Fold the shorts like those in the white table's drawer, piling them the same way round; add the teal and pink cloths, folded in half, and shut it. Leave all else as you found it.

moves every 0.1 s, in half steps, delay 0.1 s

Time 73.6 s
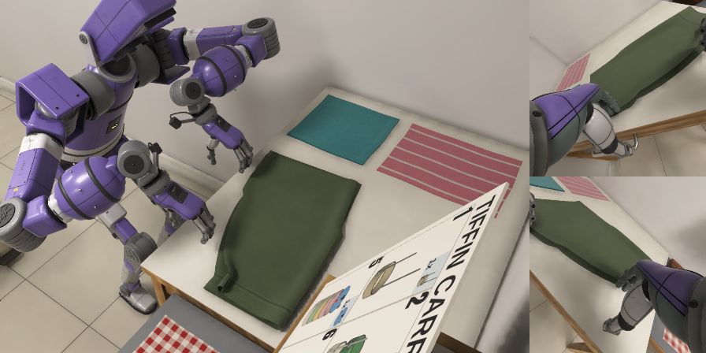C543 R448719441496600501594504466066t515507625i521588625m504589625r488589622e360697426 L467718496496600501406496534067t515493625i521413625m504411625r488410622e492664563

R496466498499508498500t500500499i500499500m500498500r500498500 L520464518499518498500t500496500i500503500m500502500r500502500
R498470497500508500500t500498500 L526468523499520498500t500502500i500499500m500502500
R497472495500508500500r500498500 L534468528499522498500t500501500i500500499m500502500
R495474493499508498500t500501500i500499500m500499500 L543472531500520500500t500498500i500501500r500502500
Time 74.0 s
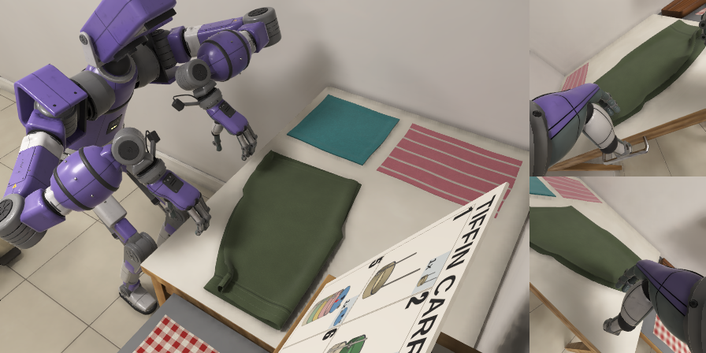C543 R447711440497600501592503461064t515508624i521586625m504587625r488587622e362694425 L471710500498600501411498545062t515491625i521415626m504413625r488412622e493661573

R494474492499506498500i500498500m500498500r500498500 L551472535499522498500t500492500i500504500m500502500
R494476492499506498500t500505500i500497500 L558476538499520498500t500499500i500502500m500501500
R496480491499508498500t500502500i500498500m500498500r500498500 L564478540499520498500t500495500i500505500m500503500r500502500e492512591
R496484491499508498500t500505500i500498500 L571482543499520498500t500503500i500499500m500501500
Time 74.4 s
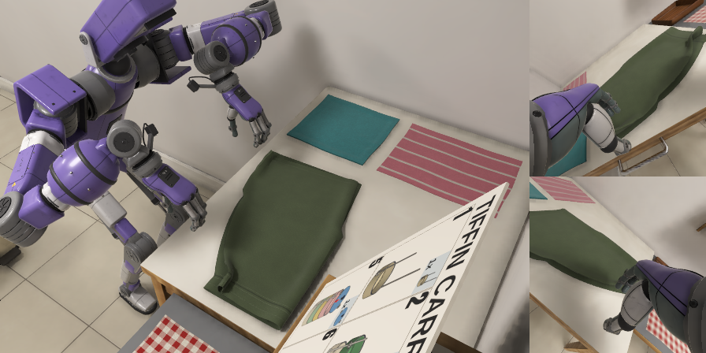C543 R446706439498600500590501456061t515509624i521585625m504585625r488585622e362692425 L481705507499600500418499558056t515487625i521417625m504415625r488414622e493663590

R495486489499508498500t499500500i499500500 L579484547499522498500t500501500i500499500m500502500r500502500
R494488487499506498500t500499500i500499500m500499500r500499500 L584490551500522500500i500499500
R494494487500506500500 L583492550499518498500
R497498492500504500500t500499500m500499500 L557496533499512498500
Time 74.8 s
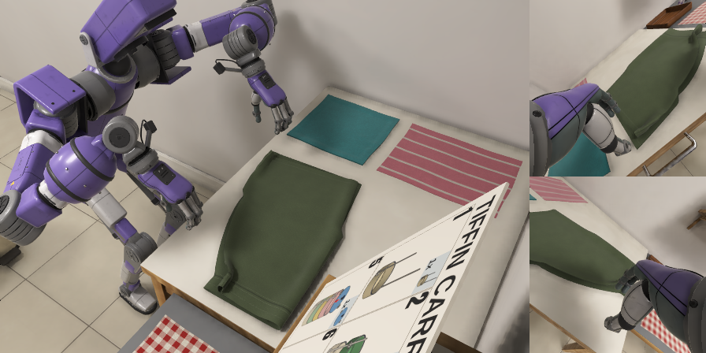C543 R445703437500600500587500452057t515511624i521583625m504584625r488584622e362691425 L497702516499600500428499569057t515489625i521417625m504417625r488416622e490667607

hold
hold
hold
R500500500
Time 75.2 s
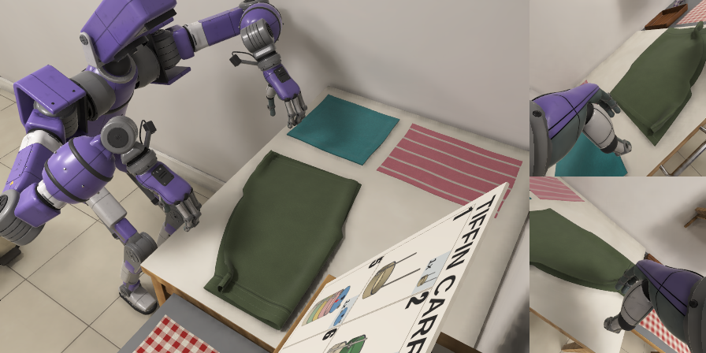C543 R445703435500600500587500450057t515511624i521583625m504583625r488584622e362690424 L504701520500600499432500573057t515489625i521417625m504417625r488416622e489670613

R504500495t500503500i500497500m500497500r500497500 L501502497t500498500i500503500m500503500r500503500
R525500473500502500500t500507500i500496500m500498500 L501506484502494499500t500496500m500501500
R551502450500504500500t500502500i500498500m500498500r500498500 L505514472500490500500t501488499i500507500m500503500r500505500
R563506437500504500500t500501500i500499500m500499500r500496500 L507520464500488500500t500497500i500503500m500504500e512492465
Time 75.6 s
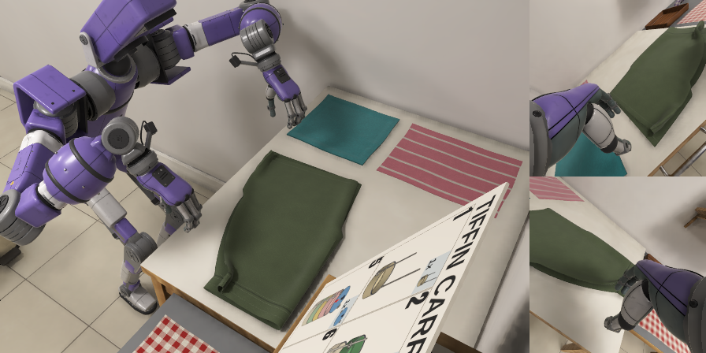C543 R446702434500600500586500450053t515513624i521580625m504581625r488581622e363691425 L504701519500600500431500572053t515487625i521420625m504419625r488418622e489670611

R562508438500504500500t501509499i500494499m500496499r500494500 L508520465500486500500t500496500i500503500m500503500r500506500
R555508442499504498500t500501500i500498500m500498500r500498500 L504518468500486500500t500488498i500509499m500507499
R553510446499504498500t500504500i500495500m500495500r500495500 L502520472500488500500t500496500i500505500m500504500r500505499
R551514450499504498500t499503500i500496500m500496500r500495500 L503524473500488500500i500503500m500505500r500504499
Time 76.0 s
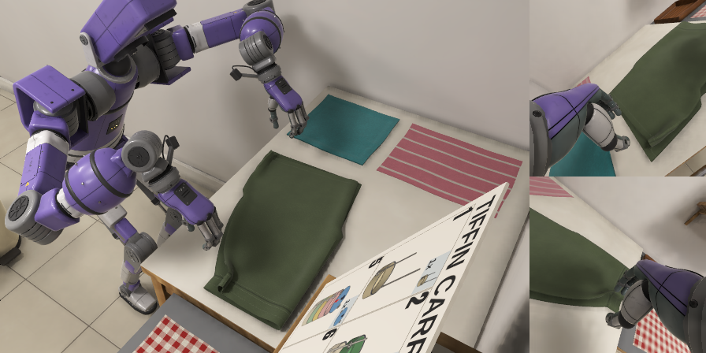C543 R459704421500600500585501447043t516519624i521576625m504578625r488577622e373692425 L506705512500600500424500565040t515479624i521425625m504423625r488424622e492668604

R549516451499504498500t500504500i500495500m500495500 L505524475500488500500t500498500i500501500m500501500r500505500
R544516455499504498500t500504500i500495500m500495500r500495500e533494506 L504524478500486500500t501486497i500508499m500504499
R540516460497504499500t500503500i500496500m500495500r500494500 L504524481499486498500t500497500i500504500m500504500r500503500
R537518465497504499500t500503500i500496500m500495500 L501526484499488498500t499500501i500503501r500504500
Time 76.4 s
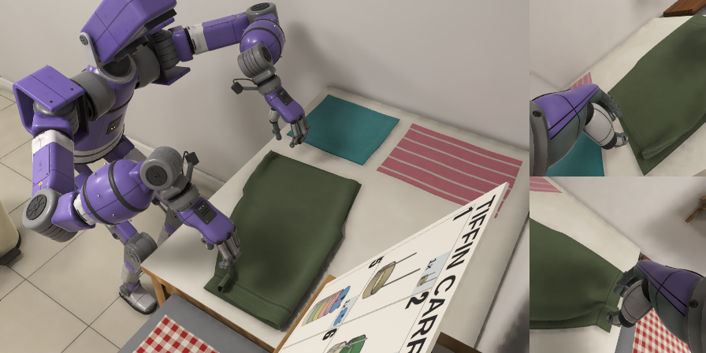C543 R468706412500600501584501445037t515521624i521572625m504574625r488572622e381691427 L506710508500600500420500559032t515475624i521429625m504427625r488429622e494669597

R533520467499504498500t500504500i500496500m500495500r500496500 L500526486500488500500i500501501m500504501r500504500
R530528470t500504500i500496500m500495500 L501528487t500501500i500501500m500501500
R527536472t500504500i500497500m500496500 L501532487t501492498i500505498m500503499r500502500
R526548475t500502500i500499500m500499500 L502536492t500499500i500501500m500503500
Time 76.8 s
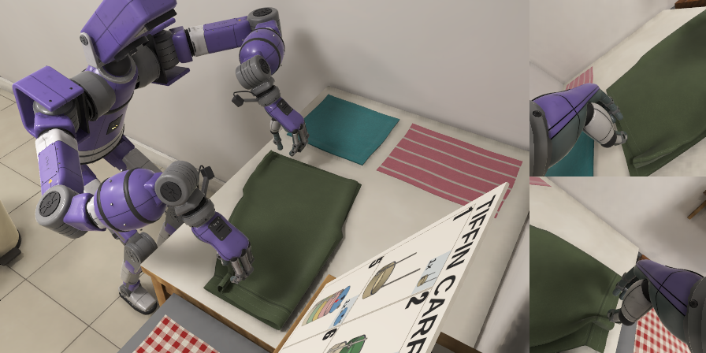C543 R476711404500600500582500443025t515526624i521566625m504567625r488566622e387691429 L507716504500600500414500552024t515472624i521434626m504432625r488434622e495671592

R525552476t501510498i500495499m500497499r500499500 L503536493t500497500i500502500m500501500r500501500
R519548482t499500500i500501500m500500501 L501532494t500492498i500505499m500502499e501506494
R511540488t500507498i500496499m500498499 L499526496t500499500i500501500m500501500
R502524496t499497501i500501501m500500501 L496514498t500503501i500498501m500502501
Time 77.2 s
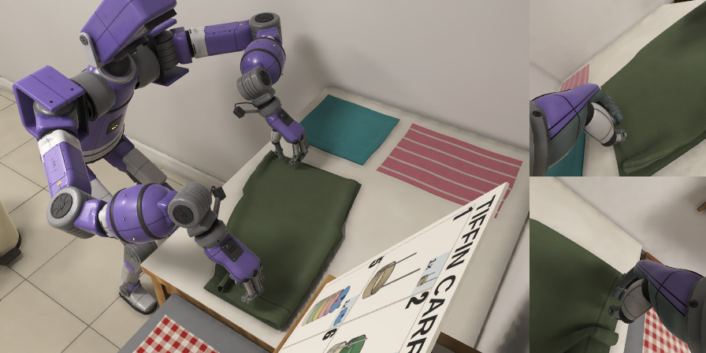C543 R480720400500600500582500443017t516532624i521563625m504564625r488565622e391695431 L507722503500600500414500552018t515468624i521437625m504434625r488435622e495674591

R497516502t500504499i500498499m500498499 L494510502i500497501m500501501
R493508505t501508498i500495499m500497499 L492504503
R490504507t500498501i500501500m500501500 L490504507
R485502510i500503501m500502501 L486502507
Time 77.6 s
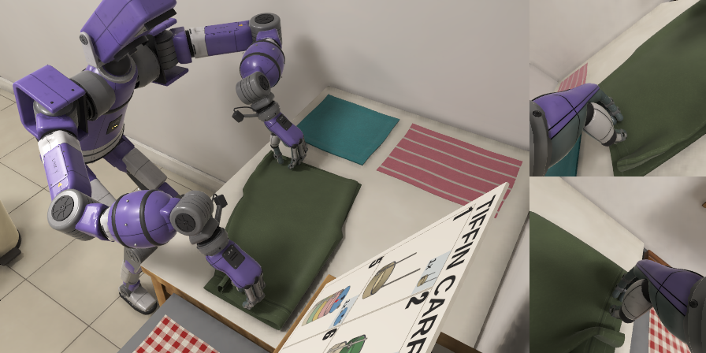C543 R481725399500600500582500443014t515533623i521562625m504563625r488564622e390697431 L506725502500600500414500552017t515469624i521437625m504436626r488435622e495675591

R480502514m500502501 L482500510
R475502517 L479500512
R472500519 L477500516
R469500522 L475500517
